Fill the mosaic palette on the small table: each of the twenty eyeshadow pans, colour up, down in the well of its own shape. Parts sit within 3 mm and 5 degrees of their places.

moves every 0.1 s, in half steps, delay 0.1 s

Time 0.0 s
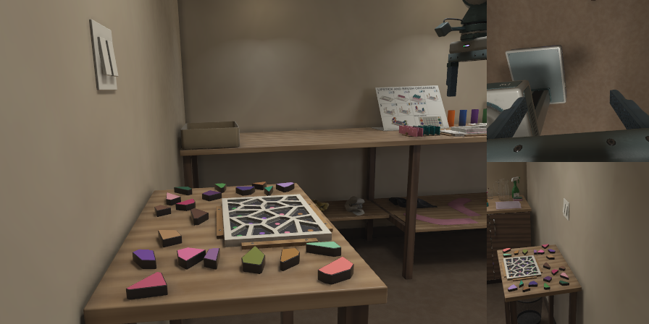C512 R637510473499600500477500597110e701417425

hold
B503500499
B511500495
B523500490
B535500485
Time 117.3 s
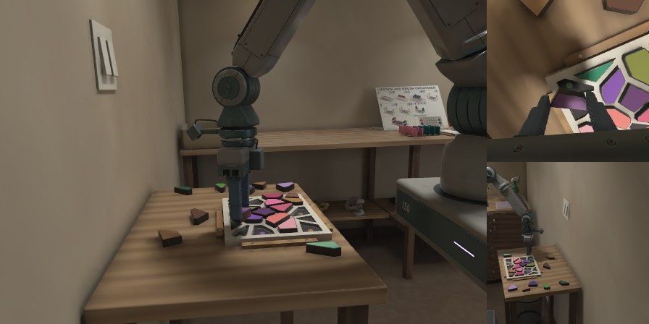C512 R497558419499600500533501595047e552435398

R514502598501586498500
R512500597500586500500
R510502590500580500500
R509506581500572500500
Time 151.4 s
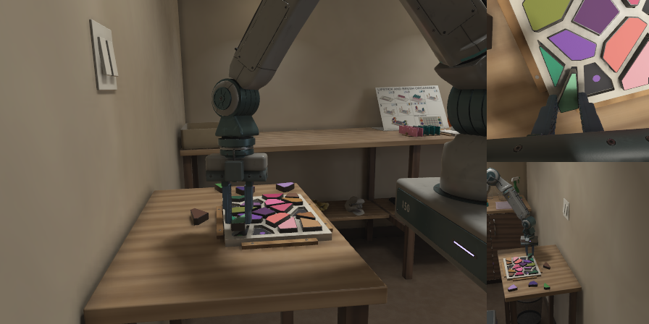C512 R495564417498600493599501485027e547440393

hold
hold
hold
hold
R502502501
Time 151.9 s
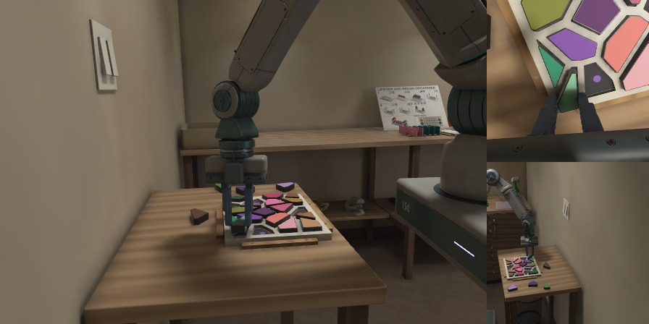C512 R495564417498600494599501486027e547440393

R502504501
R502506501
R500506500
R500506500
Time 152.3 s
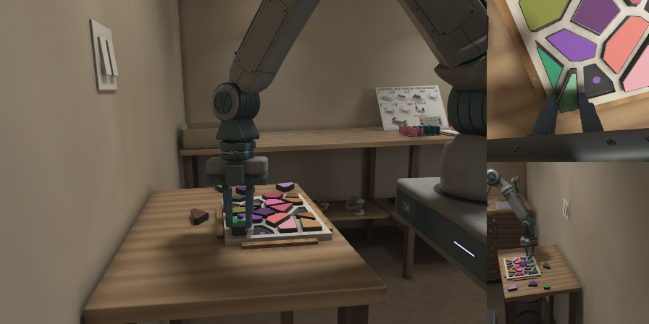C512 R496565417498600494599501486027e546440393

R500506500
R500506500
R500508500
R499508502
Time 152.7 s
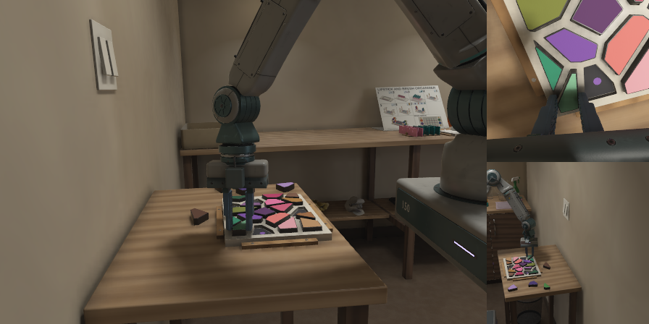C512 R496567417498600494599501486027e545441393

R499506502
R500500500
hold
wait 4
R500500500500500500510
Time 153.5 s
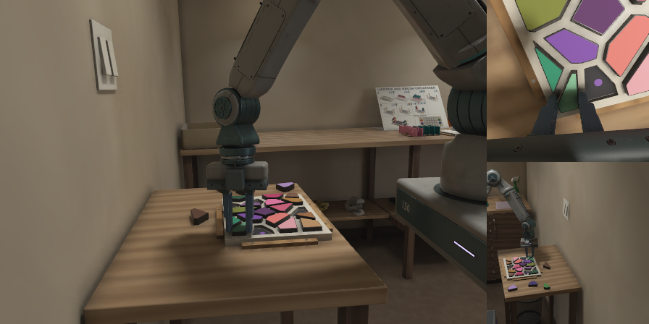C512 R496567417498600494599501486027e545441393

R500500500500500500508
hold
R500494500
R500486500
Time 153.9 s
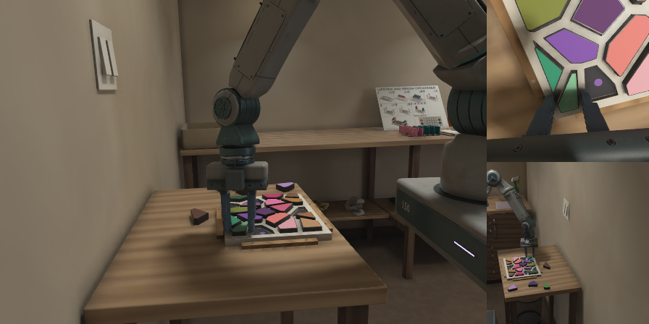C512 R496567417498600494599501486035e545441393

R497474503
R492462510500496500500
R481462527502490501500
R466472549502482501500
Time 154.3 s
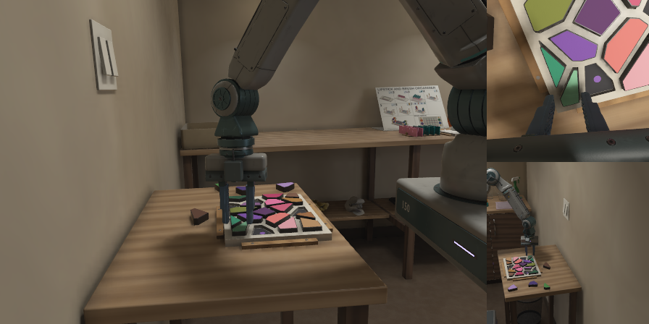C512 R494561419498600494599501488035e548439394

R446486571504474500500
R433496590505468498500
R432502592506466500500
R439504586506468502500
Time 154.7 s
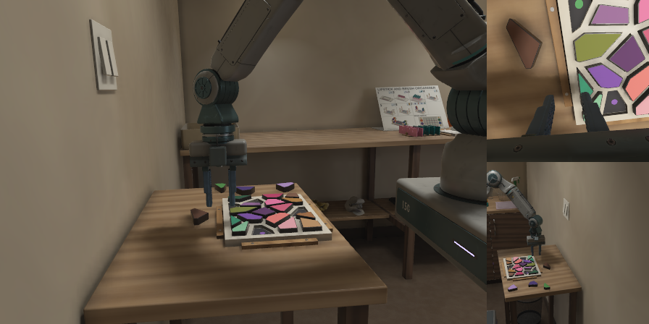C512 R485558432500600497600500505035e542443399

R451506565504476501500
R468506543502484501500
R483504521502492501500
R495500509
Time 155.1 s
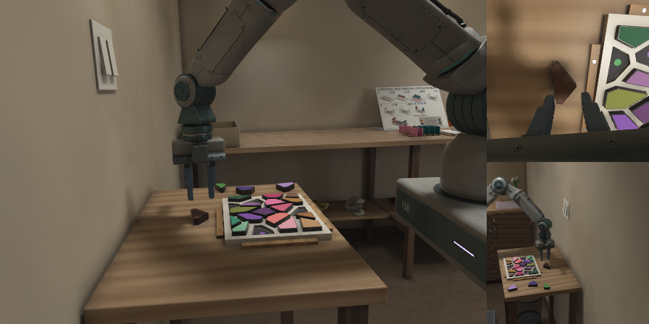C512 R474559447500600499597500523035e534450408

hold
R500500500
R501500498500500500512
R501504498
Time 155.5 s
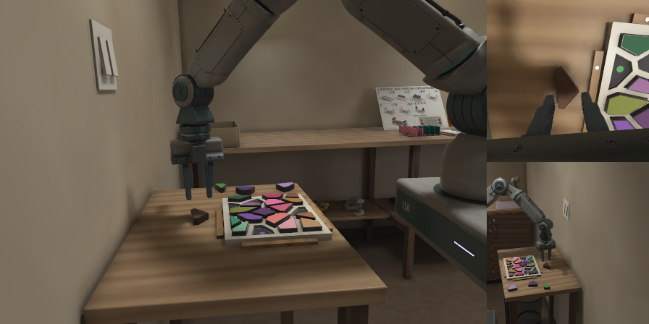C512 R473559448499600500597501524035e534451408

R500512500
R500522500
R498530499
R500530500
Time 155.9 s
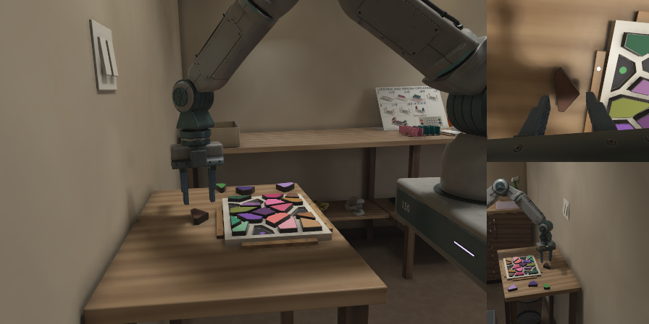C512 R473563448500600500597500524047e533452409

R500528500
R500524500
R500516500
R500508500
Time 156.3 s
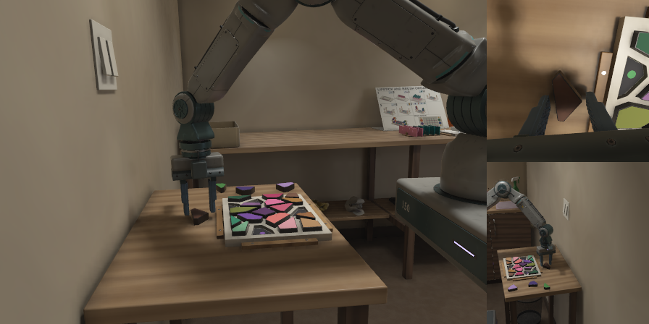C512 R473568448500600500597500524047e531455409

hold
R500502500
hold
R500500500500500500481
hold
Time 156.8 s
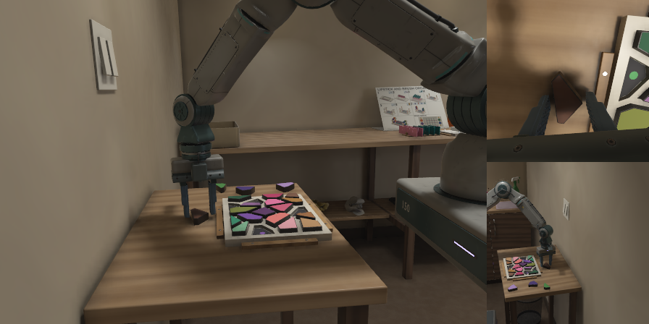C512 R473569448500600500597500524047e530456409

hold
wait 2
R502494501500500500504
R502486501
R502472501
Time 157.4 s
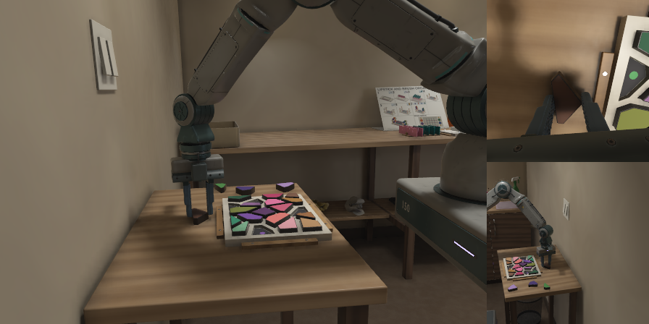C512 R473569448500600500597500524036e530455409

R506460500500502500500
R526458499500510500500
R553466497500520500500
R588478494500532500500
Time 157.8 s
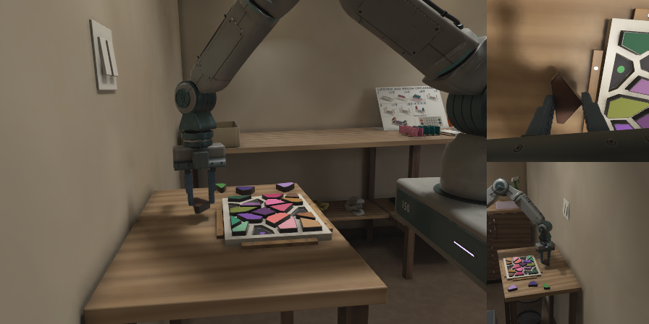C512 R476562448499600500598501521036e534450408

R621490493500542500500
R640496492501550498500e564444478
R649498492501554498500e566446480
R641502491499552497500e562452490
